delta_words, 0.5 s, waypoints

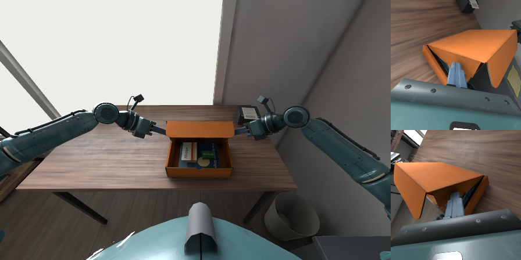R 150 371 395, -69 64 35, 67 36 65, 0. L -119 372 399, 70 65 29, 62 -37 -69, 0. Base. Camera 547, 0 67 74, 100 0 0

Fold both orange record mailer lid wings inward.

R down 67 near 35 tipnear 10 L down 66 near 38 tipnear 11 tipleft 1 B500500500
